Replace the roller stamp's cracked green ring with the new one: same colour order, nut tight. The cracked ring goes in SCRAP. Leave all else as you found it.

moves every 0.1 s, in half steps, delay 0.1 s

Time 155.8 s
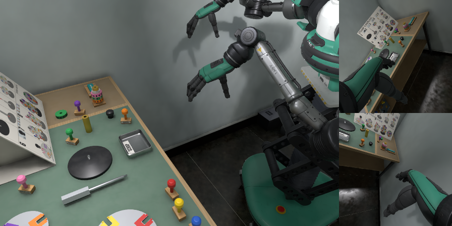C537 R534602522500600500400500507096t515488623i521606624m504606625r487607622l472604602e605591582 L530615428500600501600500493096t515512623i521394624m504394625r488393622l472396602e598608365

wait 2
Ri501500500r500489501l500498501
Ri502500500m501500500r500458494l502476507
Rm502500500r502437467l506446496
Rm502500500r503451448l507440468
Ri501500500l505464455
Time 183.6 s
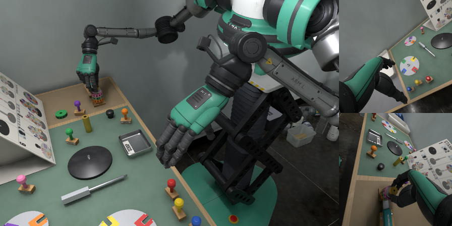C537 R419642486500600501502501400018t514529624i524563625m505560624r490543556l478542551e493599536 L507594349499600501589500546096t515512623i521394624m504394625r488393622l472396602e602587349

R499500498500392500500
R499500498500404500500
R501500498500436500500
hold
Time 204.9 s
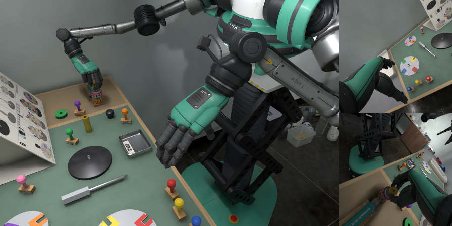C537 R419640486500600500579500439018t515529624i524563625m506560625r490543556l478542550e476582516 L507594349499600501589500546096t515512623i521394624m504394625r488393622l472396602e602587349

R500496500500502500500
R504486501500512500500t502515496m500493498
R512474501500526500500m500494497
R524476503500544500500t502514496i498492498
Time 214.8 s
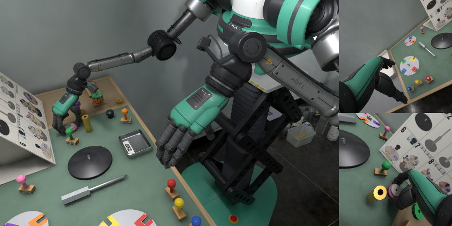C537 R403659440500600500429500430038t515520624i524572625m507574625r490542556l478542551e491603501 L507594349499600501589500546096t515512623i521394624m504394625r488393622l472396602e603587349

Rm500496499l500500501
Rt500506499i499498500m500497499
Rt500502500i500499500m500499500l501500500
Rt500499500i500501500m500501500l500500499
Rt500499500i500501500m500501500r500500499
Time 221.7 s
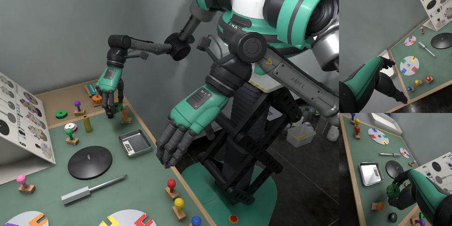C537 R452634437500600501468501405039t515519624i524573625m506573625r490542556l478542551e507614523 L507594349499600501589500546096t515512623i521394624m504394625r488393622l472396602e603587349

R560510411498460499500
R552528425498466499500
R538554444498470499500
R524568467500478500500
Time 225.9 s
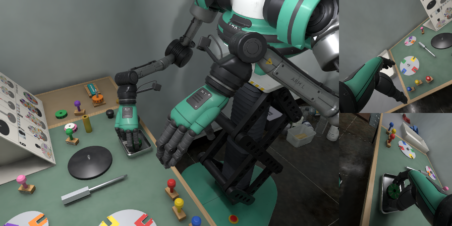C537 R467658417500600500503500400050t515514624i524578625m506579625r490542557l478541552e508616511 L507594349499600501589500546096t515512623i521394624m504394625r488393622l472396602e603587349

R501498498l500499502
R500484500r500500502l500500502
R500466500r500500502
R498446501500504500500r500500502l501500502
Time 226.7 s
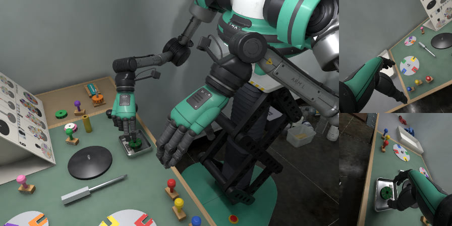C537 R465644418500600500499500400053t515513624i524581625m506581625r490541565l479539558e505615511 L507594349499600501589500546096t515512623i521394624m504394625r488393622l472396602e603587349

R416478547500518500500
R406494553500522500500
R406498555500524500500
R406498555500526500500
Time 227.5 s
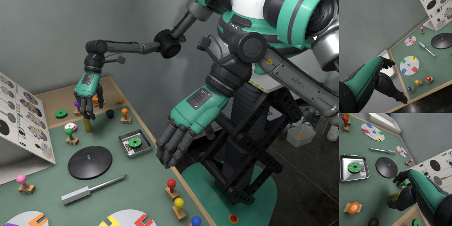C537 R429638439501600500468500405053t515513624i524581625m506581625r490541566l479539559e495607516 L507594349499600501589500546096t515512623i521394624m504394625r488393622l472396602e603587349

R408498555499526502500
R406498555499524502500
R406500553500524500500
R407502551500522500500
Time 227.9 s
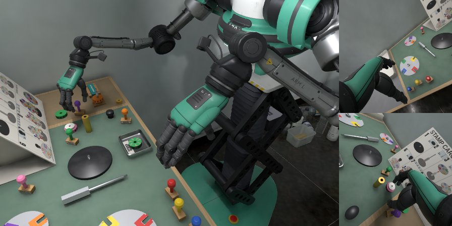C537 R410638451500600500450500413053t515513624i524581625m506581625r490541566l479539559e490602516 L507594349499600501589500546096t515512623i521394624m504394625r488393622l472396602e603587349

R409506550499520502500
R422522543501518502500
R439542533501514502500
R464552517501510502500
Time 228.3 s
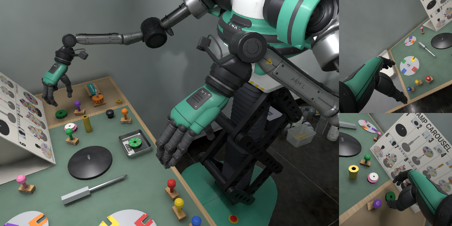C537 R391640461501600500438500422053t515513624i524581625m506581625r490541566l479539559e482593511 L507594349499600501589500546096t515512623i521394624m504394625r488393622l472396602e603587349

R486550506
R498534499
R500514500500500500500
hold
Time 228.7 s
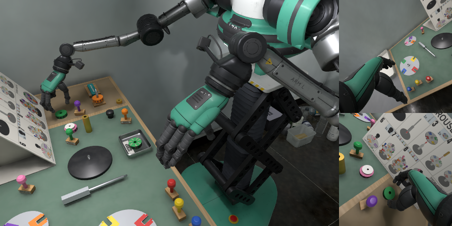C537 R387649464500600500434500424053t515513624i524581625m506581625r490541566l479539559e480589507 L507594349499600501589500546096t515512623i521394624m504394625r488393622l472396602e603587349

hold
hold
R498514499
R496528501
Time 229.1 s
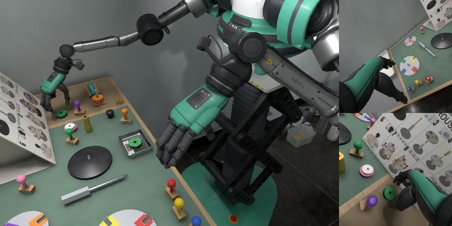C537 R387650464500600500434500424053t515513624i524581625m506581625r490541566l479539559e479588506 L507594349499600501589500546096t515512623i521394624m504394625r488393622l472396602e603587349

R496536499499500502500
R498534499
R500528500
R500516500
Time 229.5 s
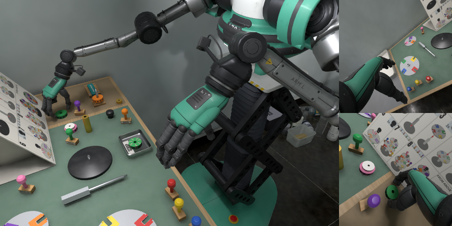C537 R386656464500600500434500425053t515513624i524581625m506581625r490541566l479539559e478585502 L507594349499600501589500546096t515512623i521394624m504394625r488393622l472396602e603587349

R500506500
hold
hold
Rt500503500i500497500m500497500
Rt500505500i500495500m500495500
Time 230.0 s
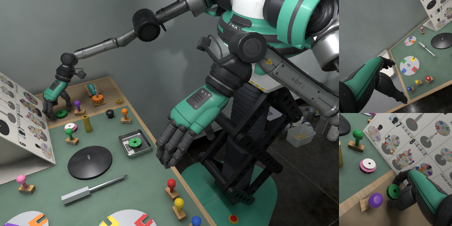C537 R386658464500600500434500424053t515513624i524581625m506581625r490541566l479539559e477582500 L507594349499600501589500546096t515512623i521394624m504394625r488393622l472396602e603587349

Rt500505500i500495500m500495500
R500500500t500504500i500495500m500495500
Rt500504500i500495500m500495500
Rt500504500i500495500m500495500
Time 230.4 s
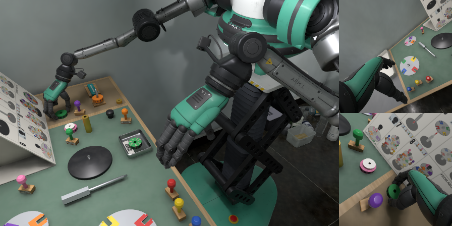C537 R386659464500600500434500425042t515518624i524575625m506575625r490541566l479539559e476582500 L507594349499600501589500546096t515512623i521394624m504394625r488393622l472396602e603587349

Rt500500499i500499500m500499500
Rt500505499i499498499m500498499
Rt501510498i499497499m500497498r500500498l500500498
Rt501513498i499495499m500495498r500500497l501500497
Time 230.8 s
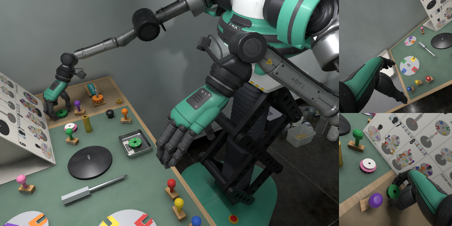C537 R386659464500600500434500425040t515518624i524572625m506573626r490541566l479539559e476582500 L507594349499600501589500546096t515512623i521394624m504394625r488393622l472396602e603587349

R500496500
R499478502i500494499r500500497l501501497
R501456502m500494499r500500497
R503432505500504500500l500500498
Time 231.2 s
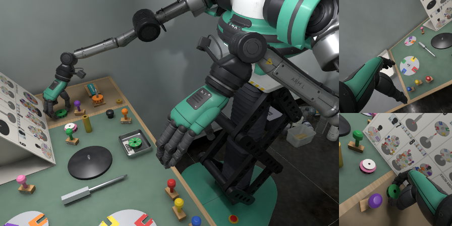C537 R386657464500600500434500424038t515519624i524572625m506573625r490541562l479539556e477584501 L507594349499600501589500546096t515512623i521394624m504394625r488393622l472396602e603587349

R509418507500508500500r499500497l500500498
R522414517500514500500
R540420528500520500500r500501497l500501498
R563446542499524498500
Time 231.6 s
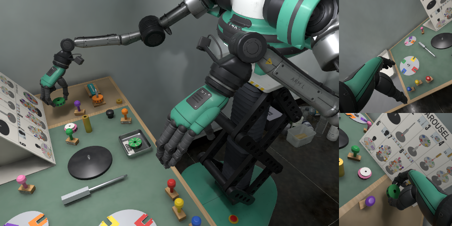C537 R388642465499600500430500428038t515519624i524572625m506572625r490541559l479540553e482593512 L507594349499600501589500546096t515512623i521394624m504394625r488393622l472396602e603587349

R583472554499526498500
R593490561501528498500r500501499l500501499
R594498559501526498500
R584506555501522498500
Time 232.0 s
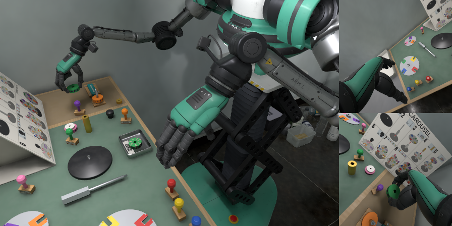C537 R404634475499600500418499442038t515519624i524572625m506572625r490542557l478541552e495604529 L507594349499600501589500546096t515512623i521394624m504394625r488393622l472396602e603587349

R572512547501516498500
R547518532501510498500
R524520517501506498500
R507516506
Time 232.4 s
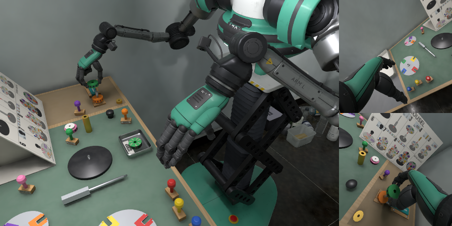C537 R419636484500600500412500453038t515519624i524572625m506572625r490542556l478542551e508609541 L507594349499600501589500546096t515512623i521394624m504394625r488393622l472396602e603587349

hold
R500500500
hold
hold
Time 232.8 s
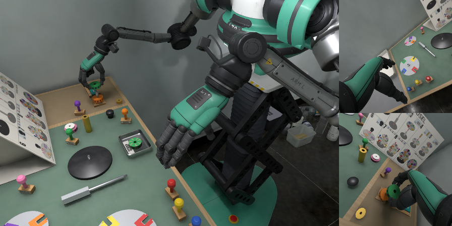C537 R420638485500600500411500454038t515519624i524572625m506572625r490542556l478542551e509609541 L507594349499600501589500546096t515512623i521394624m504394625r488393622l472396602e603587349

R501500498
R501502496
R501504496e504506493
R500506500
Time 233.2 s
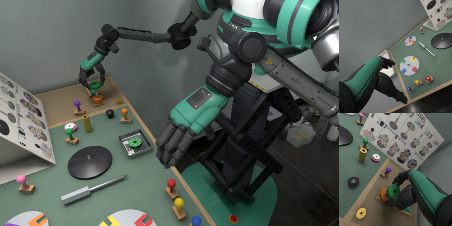C537 R420638485500600500411500454038t515519624i524572625m506572625r490542556l478542551e509609541 L507594349499600501589500546096t515512623i521394624m504394625r488393622l472396602e603587349

R500508500
R500510500
R500512500
R500512500
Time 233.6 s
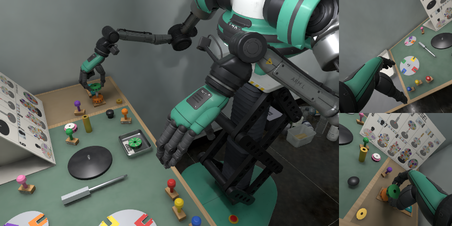C537 R420640485500600500411500454038t515519624i524572625m506572625r490542556l478542551e510610540 L507594349499600501589500546096t515512623i521394624m504394625r488393622l472396602e603587349

R500510500
R500510500
R500510500
R500510500
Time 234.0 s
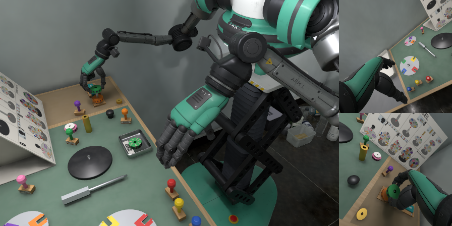C537 R420643485500600500411500454038t515519624i524572625m506572625r490542556l478542551e511610540 L507594349499600501589500546096t515512623i521394624m504394625r488393622l472396602e603587349

R500510500
R500512500
R500512500
R500510500t499509499i499495499m500495498r499501499
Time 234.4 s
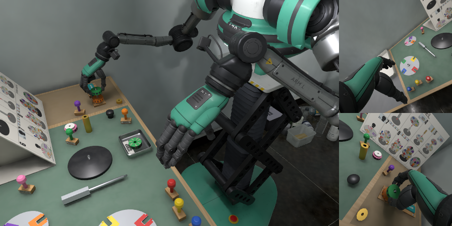C537 R420645485500600500411500454038t515519624i524572625m506572625r490542556l478542551e511611539 L507594349499600501589500546096t515512623i521394624m504394625r488393622l472396602e603587349

R502510501t499507500i499496500m500496499
R502510501t500507499
R500512500
R500510500
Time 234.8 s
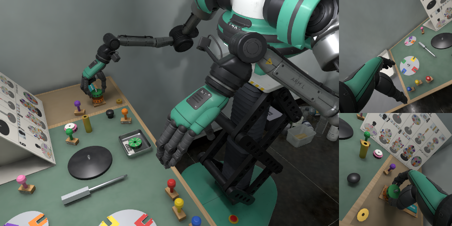C537 R420647484500600500411500454039t515519624i524572626m506573625r490543556l478542551e512611539 L507594349499600501589500546096t515512623i521394624m504394625r488393622l472396602e603587349

R500510500
R502510501
R502512501
R500510500
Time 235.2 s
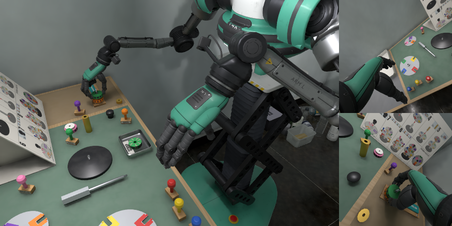C537 R420650484500600500411500454039t515519624i524572626m506573625r490543556l478542551e512612539 L507594349499600501589500546096t515512623i521394624m504394625r488393622l472396602e603587349

R500506500
hold
hold
Rt500504500i500498500m500498500
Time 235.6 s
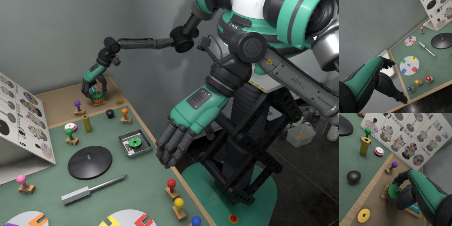C537 R420651485500600500411500454039t515519624i524572626m506573625r490543556l478542551e513612539 L507594349499600501589500546096t515512623i521394624m504394625r488393622l472396602e603587349

Rt500499500i500499500m500499500
Ri500501500m500501500
Rt500498500i500502500m500502500
Rt500498500i500503500m500502500
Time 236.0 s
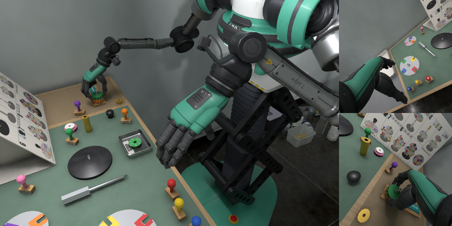C537 R420651484500600500411500454042t514517624i524573626m506574626r490543556l478542551e513612539 L507594349499600501589500546096t515512623i521394624m504394625r488393622l472396602e603587349

Rt500497500i500503500m500503500
Rt500495500i500507500m500506500r500499504l501498502
Rt501497500l501497503
Ri500503499r501497504l500498505
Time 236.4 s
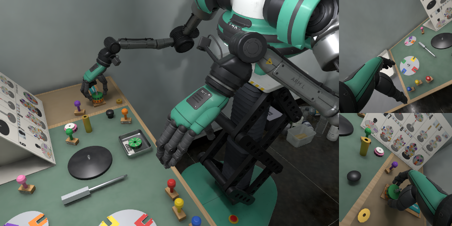C537 R420651485500600500411500454051t514513624i524579626m506579626r490542558l479540552e513612539 L507594349499600501589500546096t515512623i521394624m504394625r488393622l472396602e603587349

Rr500499505
R500488500r500499505
R500470500r500501503l501500502
R499454502r500500502
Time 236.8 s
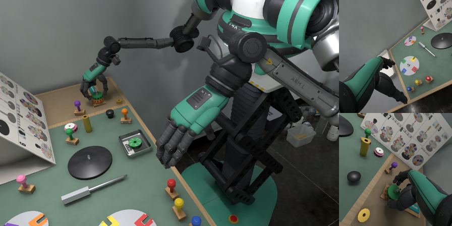C537 R420649484500600500411500454053t515513624i524581625m506581626r490540564l478539557e512612539 L507594349499600501589500546096t515512623i521394624m504394625r488393622l472396602e603587349

R501446502r500500502l501500502
R498446491500498500500
R490454475500496500500l500500502
R481468449500492500500l500500501
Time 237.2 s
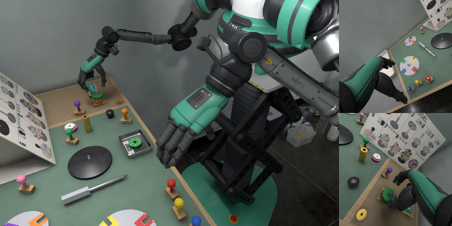C537 R419639483500600500412500453053t515513624i524581625m506581626r490540566l479539559e510610540 L507594349499600501589500546096t515512623i521394624m504394625r488393622l472396602e603587349

R471482419500486500500
R464492399500482500500
R459498393498480499500
R460500391498478501500
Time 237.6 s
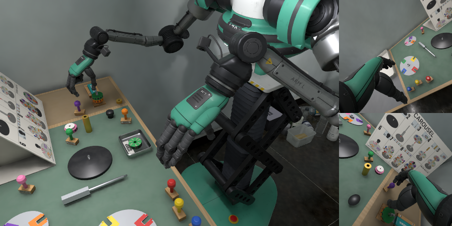C537 R413635466500600500417501444053t515513624i524581625m506581626r490540566l479539560e500608530 L507594349499600501589500546096t515512623i521394624m504394625r488393622l472396602e603587349

R460502391499478502500
R463514401499482502500
R469536417499484502500
R481552443498488501500
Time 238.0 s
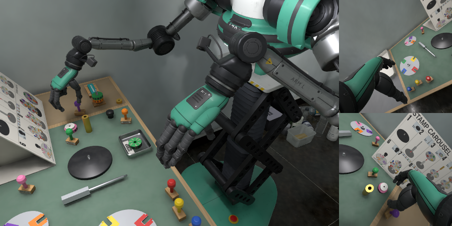C537 R405638445500600500426501433053t515513624i524581625m506581626r490540566l479539560e490602512 L507594349499600501589500546096t515512623i521394624m504394625r488393622l472396602e603587349

R491554473498494501500
R498542493
R499522502
R500508500
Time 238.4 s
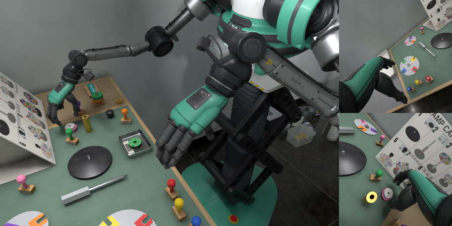C537 R403647440500600500429500430053t515513624i524581625m506581626r490540566l479539560e488600505 L507594349499600501589500546096t515512623i521394624m504394625r488393622l472396602e603587349

R500502500
hold
hold
R503516503500498500500
R505532504
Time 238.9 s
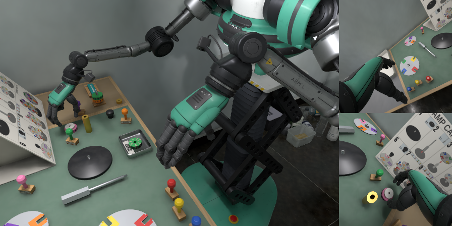C537 R403647440500600500429500430053t515513624i524581625m506581626r490540566l479539560e488600505 L507594349499600501589500546096t515512623i521394624m504394625r488393622l472396602e603587349

R503544503
R500544500
R500534500502500501500
R500520500
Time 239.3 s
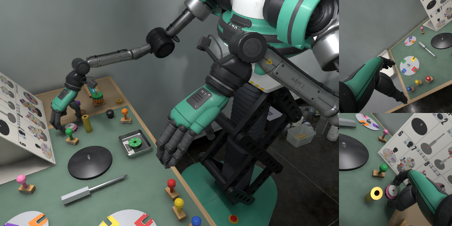C537 R403656441500600500429500429053t515513624i524581625m506581626r490540566l479539560e489601504 L507594349499600501589500546096t515512623i521394624m504394625r488393622l472396602e603587349

R500508500
hold
hold
Rt500503500i500497500m500496499
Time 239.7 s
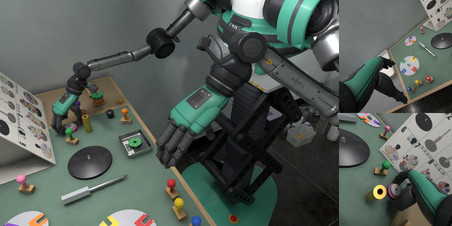C537 R403658441500600500429500429053t515513624i524581625m506581626r490540566l479539560e489602503 L507594349499600501589500546096t515512623i521394624m504394625r488393622l472396602e603587349

Rt500505500i500495500m500494499
Rt500505500m500495500
Rt500504500i500495500m500496500
Rt500504500i500496500m500495500
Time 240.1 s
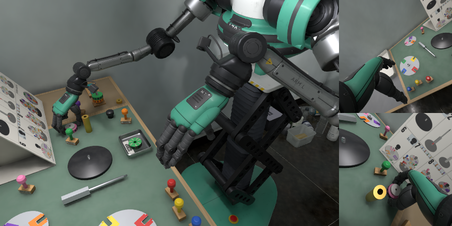C537 R403658441500600500429500429044t515517624i524576625m506575625r490540566l479539560e489602503 L507594349499600501589500546096t515512623i521394624m504394625r488393622l472396602e603587349

Rt500504500i500496500m500495500
Rt500499500i500496500m500501500
Ri500499500
Rt500505499m500497499r500500499
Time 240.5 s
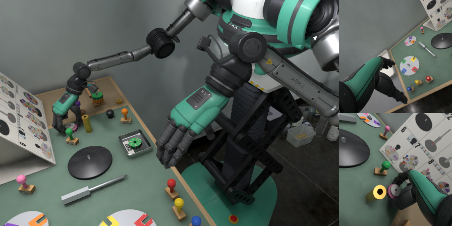C537 R403658441500600500429500429041t515517625i524572625m506574625r490540566l479539560e489602503 L507594349499600501589500546096t515512623i521394624m504394625r488393622l472396602e603587349

Rt500511499i499498500m500494499r500500497l500500498
R500496500t501513498i499496499m500493498l501500497
R500478500t501510499m500495499r500500497
R500458500i500495499m500494498r500500497l501501497
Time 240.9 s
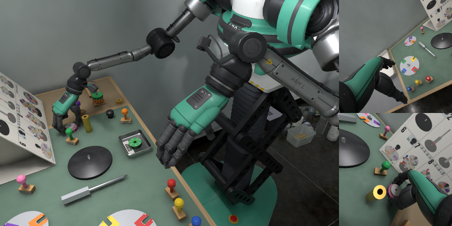C537 R403658441500600501429500429038t515520624i524572625m506573625r490540564l479539557e489602503 L507594349499600501589500546096t515512623i521394624m504394625r488393622l472396602e603587349

R501438502500502500500m500494499r500500497
R502424507500504500500r500500497l500500498
R509416521500508500500r500500497l500500498
R516420540501512498500t500511498l500500498
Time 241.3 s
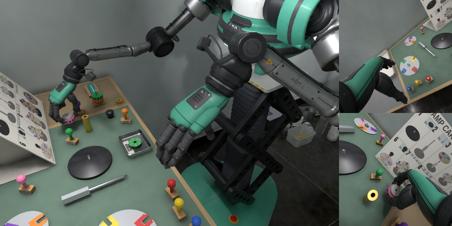C537 R403644441499600500428500431038t515519625i524572625m506573625r490540560l479540554e489601506 L507594349499600501589500546096t515512623i521394624m504394625r488393622l472396602e603587349

R524442565501516498500t500512498m500493498r500501497l500501498
R528468585501518498500
R535490599501518498500t501512498l500501499
R536498601500518500500r499501499l500501499
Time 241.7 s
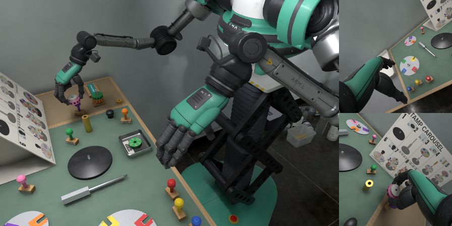C537 R409634455500600500420500440038t515519624i524572625m507573625r490541557l479541552e492604517 L507594349499600501589500546096t515512623i521394624m504394625r488393622l472396602e603587349

R538502604500518500500
R536504601501518498500
R533508592501514498500r500502499
R527512576501510498500
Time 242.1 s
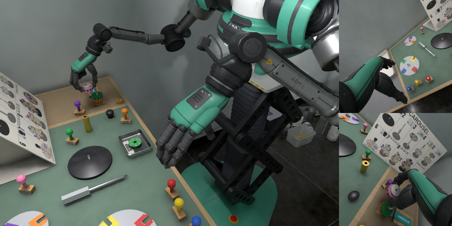C537 R416634476500600500413500450038t515519624i524572625m507573625r490542556l478541551e502608533 L507594349499600501589500546096t515512623i521394624m504394625r488393622l472396602e603587349

R518518548501506498500
R510522525501504498500
R504516509
hold
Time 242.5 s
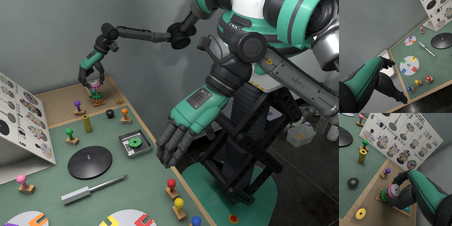C537 R420638485500600500411500454038t515519624i524572625m507573625r490543556l478541551e509609541 L507594349499600501589500546096t515512623i521394624m504394625r488393622l472396602e603587349

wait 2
R502500501
R504500499
R504502499
R502504501
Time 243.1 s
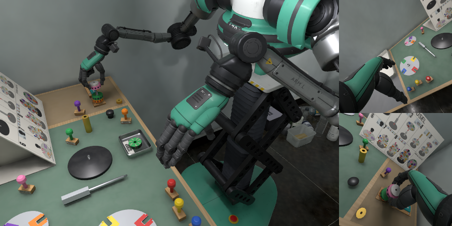C537 R420638485501600500411500454038t515519624i524572625m507573625r490543556l478541551e509609541 L507594349499600501589500546096t515512623i521394624m504394625r488393622l472396602e603587349

R500508500
R500510500
R502510501
R500510500
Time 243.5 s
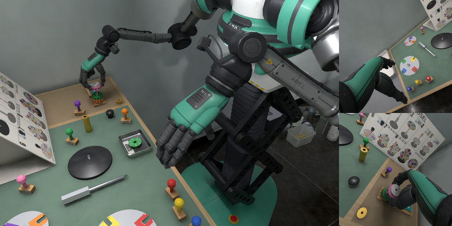C537 R420640485501600500411500454038t515519624i524572625m507573625r490543556l478541551e510609541 L507594349499600501589500546096t515512623i521394624m504394625r488393622l472396602e603587349

R500510500
R500510500
R500510500
R500510500t502512498i499495499m499493498
